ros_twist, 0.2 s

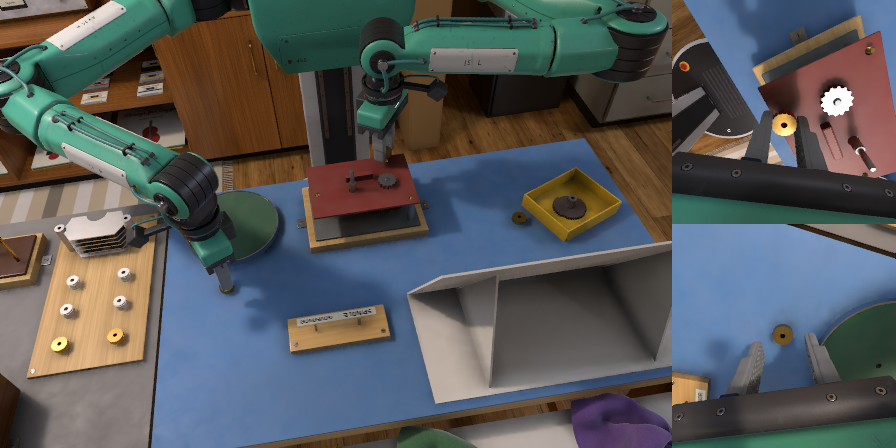R 584 -261 54, -1 -1 -100, -90 -44 2, 44. L 399 52 110, 0 1 -100, 83 -56 0, 24. Base. Camera 1145 -76 784, -65 2 -76, 11 99 -7

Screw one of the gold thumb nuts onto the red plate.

right_twist: {linear: {x: 0.000, y: 0.000, z: -0.003}, angular: {x: 0.00, y: 0.00, z: 0.00}}
right_gripper: {position: 0.044}
left_twist: {linear: {x: 0.000, y: 0.000, z: 0.000}, angular: {x: 0.00, y: 0.00, z: 0.00}}
left_gripper: {position: 0.000}
cmd_vel: {linear: {x: 0.000, y: 0.000}, angular: {z: 0.00}}
